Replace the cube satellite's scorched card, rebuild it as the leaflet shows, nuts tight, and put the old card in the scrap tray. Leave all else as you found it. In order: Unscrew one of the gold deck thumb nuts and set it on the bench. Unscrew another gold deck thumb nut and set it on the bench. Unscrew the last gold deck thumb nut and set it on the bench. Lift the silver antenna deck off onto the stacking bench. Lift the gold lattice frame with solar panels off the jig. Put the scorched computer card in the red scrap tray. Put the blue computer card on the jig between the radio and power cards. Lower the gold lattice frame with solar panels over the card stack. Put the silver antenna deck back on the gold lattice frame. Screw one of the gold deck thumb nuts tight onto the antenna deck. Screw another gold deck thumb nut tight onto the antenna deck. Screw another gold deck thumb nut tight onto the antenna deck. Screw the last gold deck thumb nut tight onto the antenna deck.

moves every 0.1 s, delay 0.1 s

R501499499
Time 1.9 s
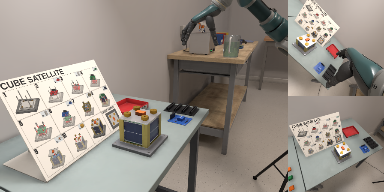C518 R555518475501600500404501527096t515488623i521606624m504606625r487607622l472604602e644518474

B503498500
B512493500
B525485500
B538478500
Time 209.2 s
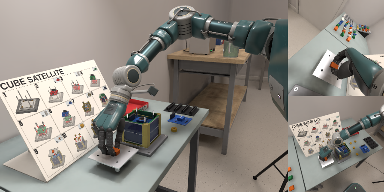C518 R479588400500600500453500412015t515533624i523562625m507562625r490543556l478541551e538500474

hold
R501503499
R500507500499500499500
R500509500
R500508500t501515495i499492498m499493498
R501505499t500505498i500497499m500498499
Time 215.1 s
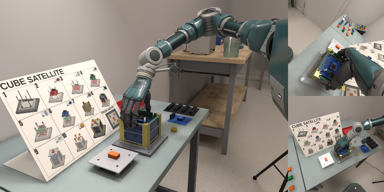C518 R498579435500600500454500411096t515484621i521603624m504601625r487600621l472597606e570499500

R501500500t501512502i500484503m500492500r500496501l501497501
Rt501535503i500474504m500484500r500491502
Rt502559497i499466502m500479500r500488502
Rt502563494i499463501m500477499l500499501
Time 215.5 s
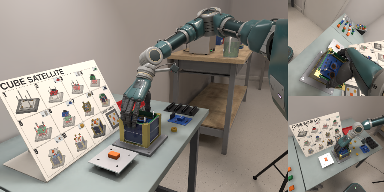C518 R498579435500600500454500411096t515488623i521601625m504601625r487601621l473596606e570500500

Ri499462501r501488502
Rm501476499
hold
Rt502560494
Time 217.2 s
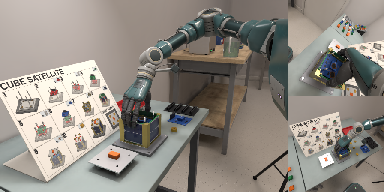C518 R498579435499600500454499411096t515491623i521602625m504601625r487602622l472594607e570500501

Rt501559494
Ri499462501
hold
R501495499t500557495i499463501
R501486499m501476499
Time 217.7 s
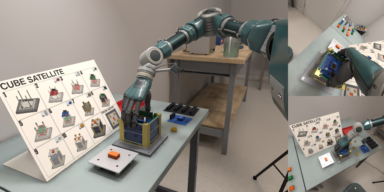C518 R498579435499600500454499411096t515491623i521602625m504601625r487602622l472594607e570500501

R501476499t501559494
R501469498i500462501m501475499l500501500
R501468498
R500469498t500558495i499463501m500476499e505487499
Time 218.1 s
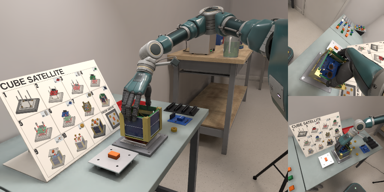C518 R499572436500600500454500411096t515490623i521601625m504601625r487601622l472594607e572497501

R500470498t500558495i499464501
R500470498t500559494i499463501
R501470498m501476499
R501470499
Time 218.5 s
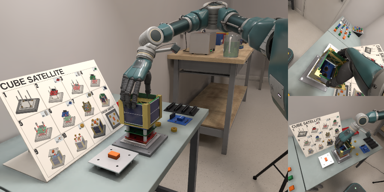C518 R499561436500600500453500411096t515490623i521601625m504601625r487601622l472595607e575493501

R499472496t500558495l500499500
R496474491t500558495e496488494
R491481480t501559494e486486489
R485489466e473486482
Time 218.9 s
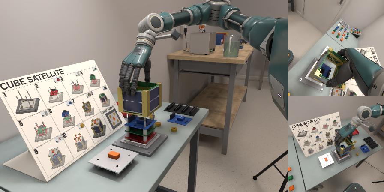C518 R498550434500600500453500412096t515490623i521601625m504601625r488601622l472594607e575489500

R479497454e463488476
R476501449t500558495l500501500e459490471
R476502449t500557495e460491468
R477502449t500558495e462493466
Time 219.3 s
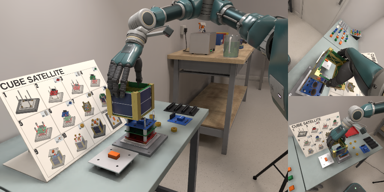C518 R490549419500600500454500411096t515490623i521601625m504601625r488601622l472595607e562483490

R477502449t500559494e463495463
R477503449e464498461
R476503449t500558495e466501460
R476503449500501501500e468503458
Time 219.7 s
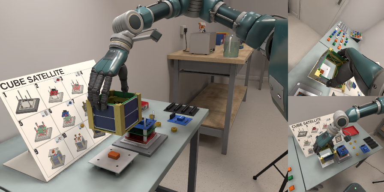C518 R480550398500600500453500411096t514490623i521601625m504601625r488601622l472595607e546481475

R477507451e470507458
R478512454t501559494e473511459
R482525462e475519464
R487538472t501557495m500476499e479525472
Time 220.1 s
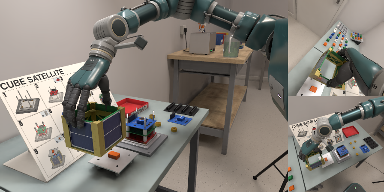C518 R470554379500600500453500412096t514490623i521601625m504601625r488601622l472595607e534483459

R493547484e483528481
R497548493t501558495m500475499e488527489
R499540498
R500530499
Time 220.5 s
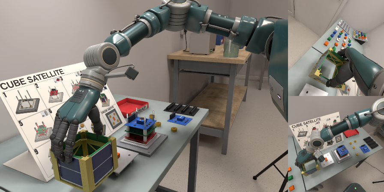C518 R466571371500600500453500412096t515490623i521601625m504601625r488601622l472595607e527492450

R501517499t500557495i499464501m501476499
R502507500
Rt500558495
R501498500i499463501
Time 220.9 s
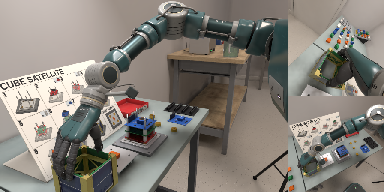C518 R466580370500600500453500412096t515490623i521601625m504601625r488601622l472595607e525498449

Rm500476499
Rt500557495i500464501
Rt500557495
Rt500558495
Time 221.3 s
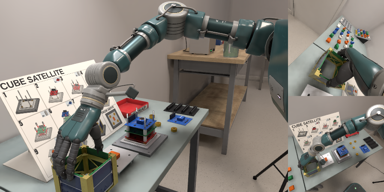C518 R466580371500600500453500412096t515490623i521601625m504601625r488601622l472595607e526498449

Ri499463501
hold
Rt500557495i499464501
hold
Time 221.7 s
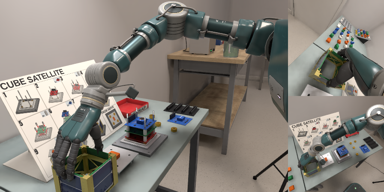C518 R466580371500600500453500412096t514490623i521601625m504601625r488601622l472595607e526498449

Rt500558495
Ri499463501m501475499
hold
Rt500557495i499464501
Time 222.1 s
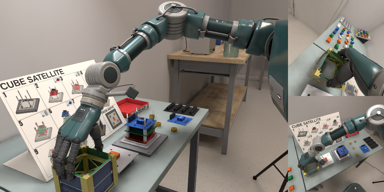C518 R466580371500600500453500412096t514490623i521601625m504601626r488601622l472595607e526498449

Rm500476499
hold
Rm500475499
Rt500557495
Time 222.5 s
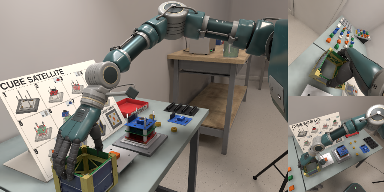C518 R466580371500600500453500412096t514490623i521601625m504601626r487601622l472595607e526498449

Rt500556495
hold
Rt501557495
Ri500463501m501475499
Rt500557495
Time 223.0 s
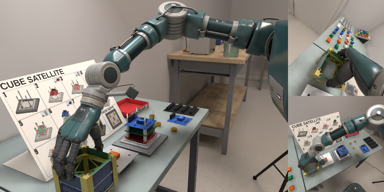C518 R466580371500600500453500412095t515490623i521601625m504601626r487601622l472595607e526498449

Rt500556495i500464501
Rm500476499
Rt500557495m500475499
Ri499463501r500488502
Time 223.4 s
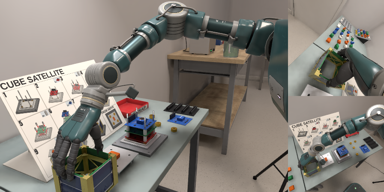C518 R466580371500600500453500412096t515490623i521601625m504601626r488601622l472595607e526498449

Ri499464501
Rt500556496
hold
Rt500557495
hold
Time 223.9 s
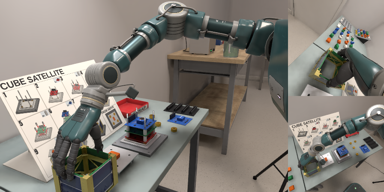C518 R466580371500600500453500412096t515490623i521601625m504601626r487601622l472595607e526498449

hold
Ri499463501
Ri499464501r501488501
hold
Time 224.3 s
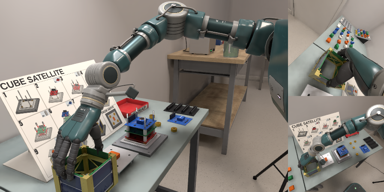C518 R466580371500600500453500412096t515490623i521601625m504601626r487601622l472595607e526498449

hold
Ri500463501
hold
Rt499556496i499464501
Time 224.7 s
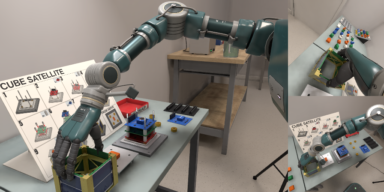C518 R466580371500600500453500412096t515490623i521601625m504601626r488601622l472595607e526498449

Ri499464501
Rt500557495
hold
hold
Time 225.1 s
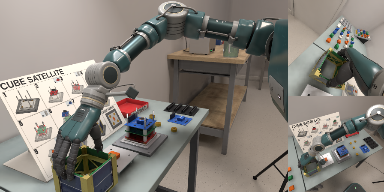C518 R466580371500600500453500412096t515490623i521601625m504601626r488601622l472595607e526498449

hold
hold
hold
hold
hold
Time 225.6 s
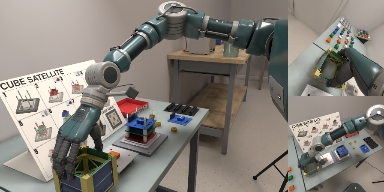C518 R466580371500600500453500412096t515490623i521601625m504601626r488601622l472595607e526498449

Rr501487502
Rt500555496
Rt500556496
Rr501488501
hold
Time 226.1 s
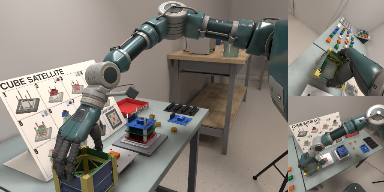C518 R466580371500600500453500412096t515490623i521601625m504601626r488601622l472595607e526498449

hold
hold
R501502499500500501500
R502506499501500502500
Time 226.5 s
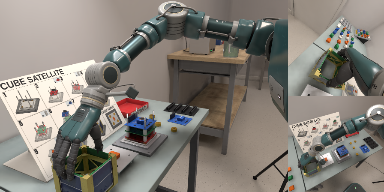C518 R466580371500600500453500412096t515490623i521601625m504601626r488601622l472595607e526498449

R502508499501500502500e499507501
R501506499t499543500i500473502m500481500r500491501e499510503
R501503499t499514503i500491502m500494501r500497501
Rt500499500i500501500m500501500r500501500
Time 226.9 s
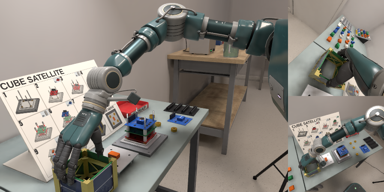C518 R466584371498600501453499412096t515490623i521601625m504601626r487601622l472595607e525500449

Rt499499500i500501500m500501500r500501500l500501499
Rt500499500i500501500m500502500r500502500l500502499
Ri500501500m500502500r500503500l500503499
Rt500497499i500505499m500505498r500506499l500506497
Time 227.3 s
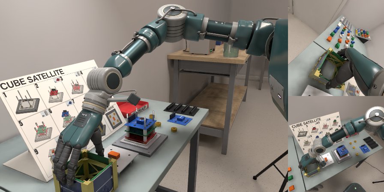C518 R466584370497600501453499412096t515485622i521604624m504603626r487603622l472596606e525500449

Rt500493496i500510495m500511495r500511495l500510494
Rt500493495i500509495m500510495r500510495l500509494
Rt500497497i500505496m500505497r500505497l500508495
Rt502501500i500501499m500501499
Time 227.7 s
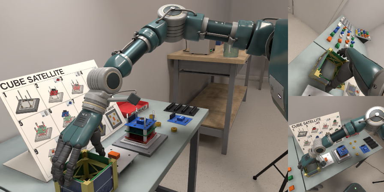C518 R466584371497600501453499412096t515478618i521613620m504613622r487614618l473604602e525500449

Rt503500501l499504497
Rt502500500l499504497
Rt498500499l499504497
Rt498501500
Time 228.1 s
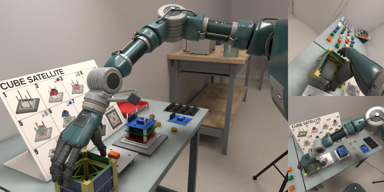C518 R466584371497600501453499412096t517479619i521614619m504614621r487615617l473607600e525500449

Rl499504497
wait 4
R501498499
R501490499
R501481499
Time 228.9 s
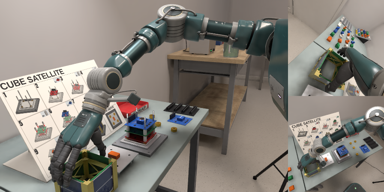C518 R466583371498600501453499412096t515480619i521614619m504614621r487615617l472610598e525500449

R501477499
R501480499
R501488499
hold
